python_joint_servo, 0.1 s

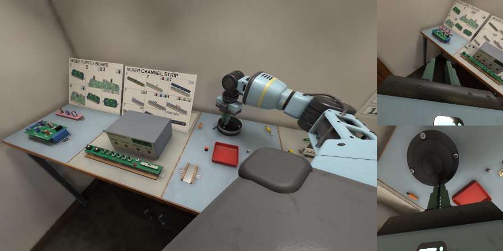R joints 75 72 -51 82 79 -93 -84, 469 -557 87, 0 0 -100, -100 -1 0, 4. L joints 55 79 -27 121 63 -37 -156, 551 350 263, 85 -34 -41, -37 -93 0, 25. Torso joints 450. Base. Head -40 40. Camera 153 -55 534, 59 -49 -64, -64 -76 0
right.servo_j([1.311, 1.257, -0.892, 1.438, 1.377, -1.619, -1.470])
right.gripper.move(0.004)
left.servo_j([0.956, 1.381, -0.479, 2.120, 1.096, -0.654, -2.716])
left.gripper.move(0.025)
torso.move(0.450)
base.move(0.000, 0.000, 0.000)
head.move(-0.700, 0.696)

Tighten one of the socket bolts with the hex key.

right.servo_j([1.316, 1.255, -0.896, 1.438, 1.373, -1.629, -1.930])
right.gripper.move(0.000)
head.move(-0.697, 0.697)
